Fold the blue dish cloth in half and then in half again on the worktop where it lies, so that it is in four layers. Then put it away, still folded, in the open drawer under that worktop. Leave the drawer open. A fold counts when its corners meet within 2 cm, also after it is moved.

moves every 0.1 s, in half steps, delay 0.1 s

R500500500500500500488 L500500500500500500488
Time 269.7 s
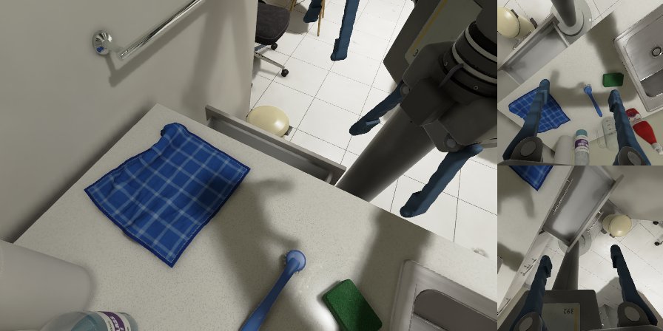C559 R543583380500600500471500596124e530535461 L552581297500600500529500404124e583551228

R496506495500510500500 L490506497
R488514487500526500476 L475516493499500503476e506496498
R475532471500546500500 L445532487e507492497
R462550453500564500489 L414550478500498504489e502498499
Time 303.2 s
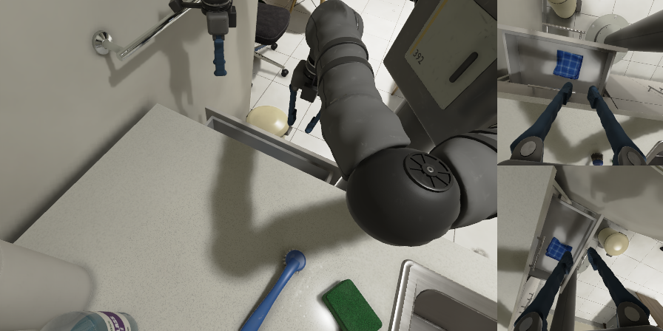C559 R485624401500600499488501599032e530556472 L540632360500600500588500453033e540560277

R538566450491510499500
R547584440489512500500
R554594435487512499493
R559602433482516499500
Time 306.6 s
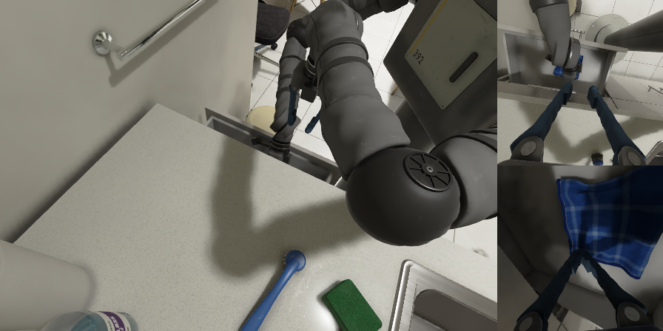C559 R528711346489585449543551575000e550630458 L540632360500600500588500453033e540560277

R501504470
R501504470
R501502470
R500504472
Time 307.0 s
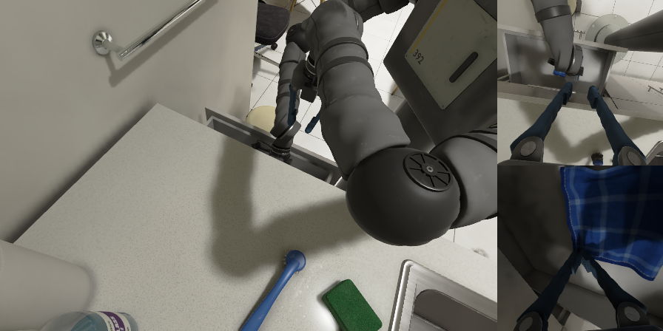C559 R528711342489585449543551575000e550631453 L540632360500600500588500453033e540560277

R500506474
R503510480
R501514487
hold
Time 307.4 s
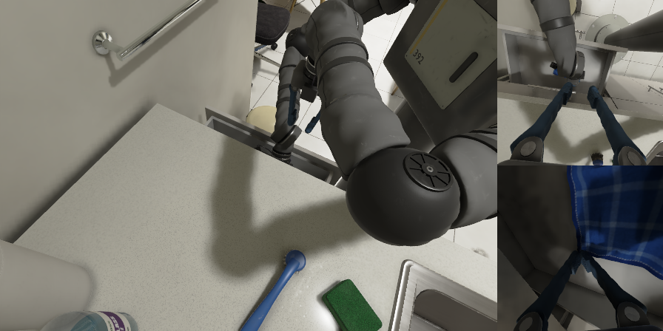C559 R528713338488585449543551575000e549633450 L540632360500600500588500453033e540560277

R500506496
hold
R500502500
hold
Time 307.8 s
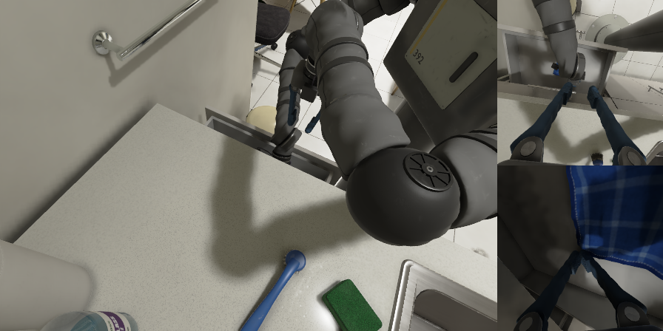C559 R528714337488585449543551575000e550633449 L540632360500600500588500453033e540560277

R500500500
R501492502
R500484506
R500476511
R499470518
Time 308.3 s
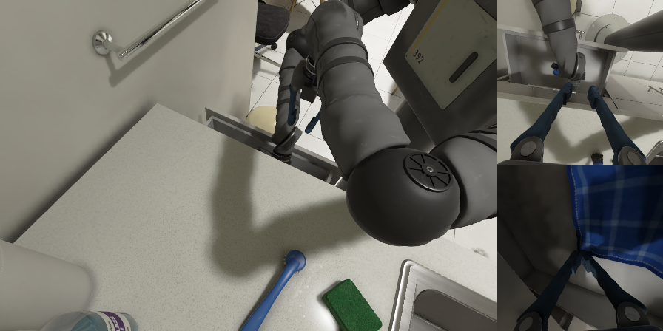C559 R528712338488585449543551575000e549632450 L540632360500600500588500453033e540560277

R500468532
R499468550
R499474561
R498478559
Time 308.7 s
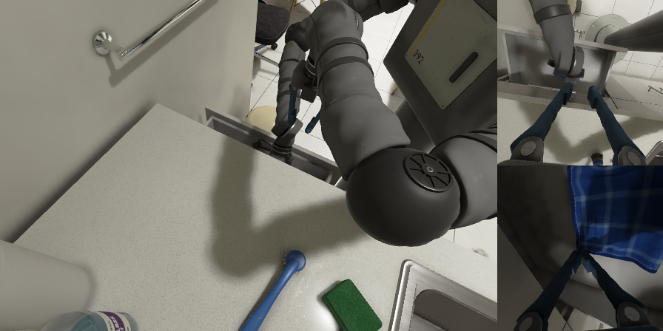C559 R528707344488585449543551575000e549629457 L540632360500600500588500453033e540560277

R500486543
R499492524
R499498509
hold
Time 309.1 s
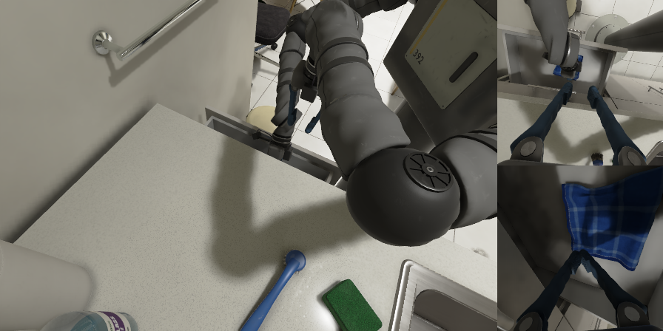C559 R528705350488585449543551574000e549627462 L540632360500600500588500453033e540560277

hold
R497490510502500499510
R493478520504500499509
R486458536506498500500
R482442546508498499513
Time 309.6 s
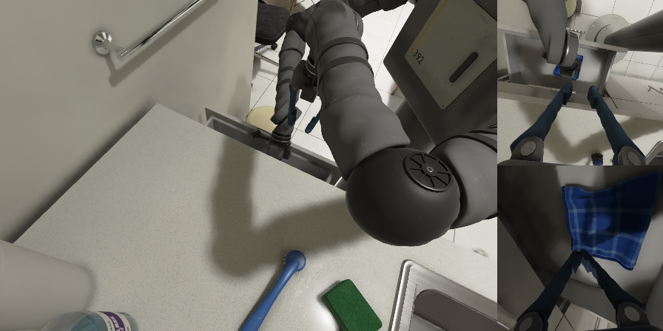C559 R527703351489586449543550575000e548624464 L540632360500600500588500453033e540560277

R477430555510496498500
R471422557512496497509
R464416560518494497500
R455408559522494496514
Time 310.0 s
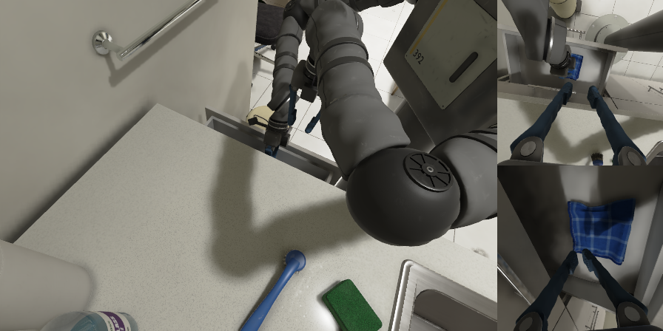C559 R523691361490589455542545579017e544615470 L540632360500600500588500453033e540560277

R447398560524492495500
R441392562526492494506
R438390561528492495500
R439388559528490495500
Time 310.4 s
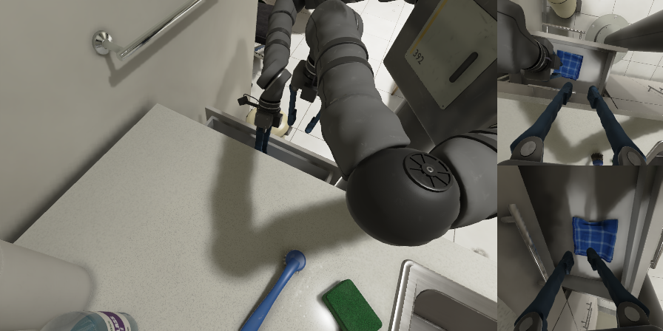C559 R514675370493594467539533586030e536600472 L540632360500600500588500453033e540560277

R441386556528492495500
R442380553528492495505
R444374553528492495500
R443370551526492496500
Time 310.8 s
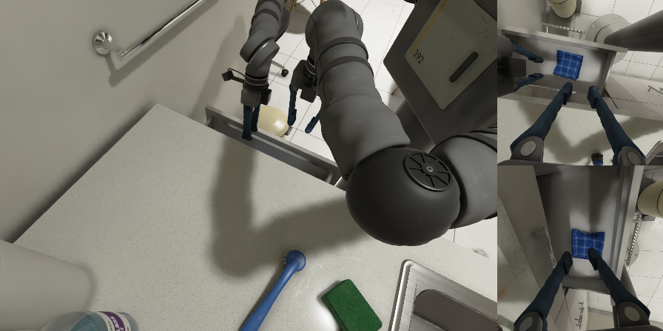C559 R505659378496598479536521591035e530584471 L540632360500600500588500453033e540560277

R447374549526492494500
R451382543524492495505
R460404535522494496500
R472428526520494496500
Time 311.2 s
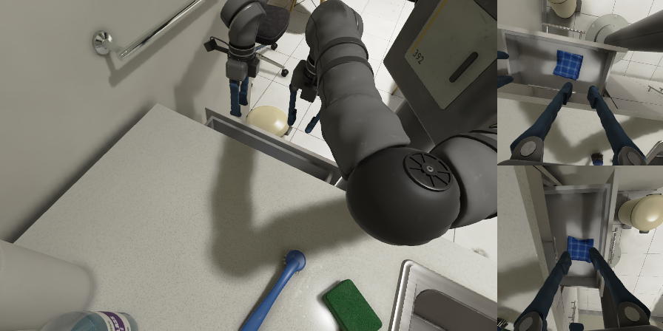C559 R497639385499600493532507594040e527568468 L540632360500600500588500453033e540560277

R484458515
R492480507
hold
hold
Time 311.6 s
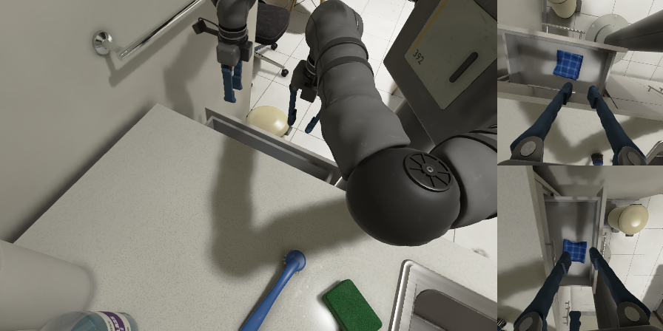C559 R494632388500600500530500595040e526563465 L540632360500600500588500453033e540560277

hold
hold
hold
hold
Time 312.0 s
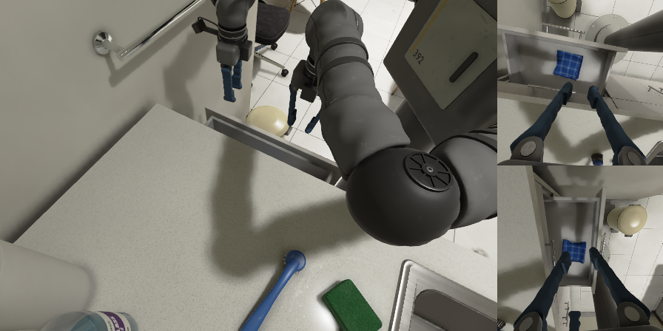C559 R494632388500600500530500595040e526563465 L540632360500600500588500453033e540560277

hold
hold
hold
hold
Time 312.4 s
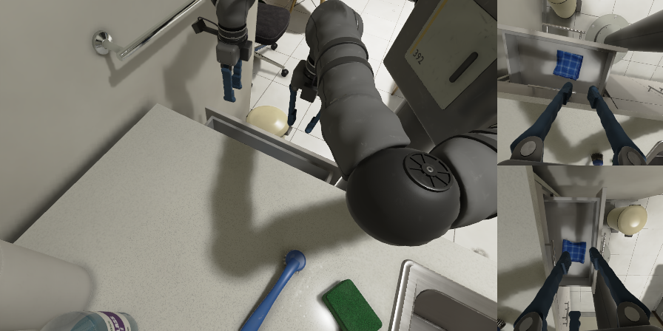C559 R494632388500600500530500595040e526563465 L540632360500600500588500453033e540560277

done
